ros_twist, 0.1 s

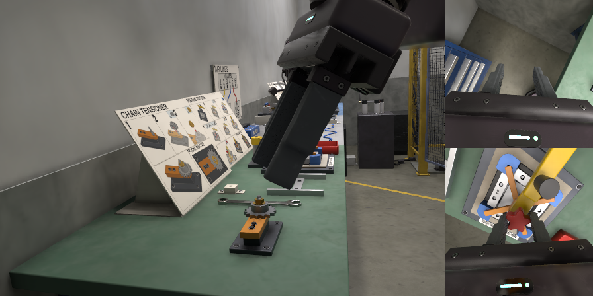R 134 -607 124, 0 0 -100, 26 -97 0, 37. L 412 349 253, 50 0 -87, 0 -100 0, 48. Base. Camera 468 627 319, -5 -98 -18, -99 7 -8

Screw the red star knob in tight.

right_twist: {linear: {x: 0.002, y: -0.001, z: -0.004}, angular: {x: -0.01, y: 0.00, z: -0.34}}
right_gripper: {position: 0.030}
left_twist: {linear: {x: 0.000, y: 0.000, z: 0.000}, angular: {x: 0.00, y: 0.00, z: 0.00}}
left_gripper: {position: 0.048}
cmd_vel: {linear: {x: 0.000, y: 0.000}, angular: {z: 0.00}}
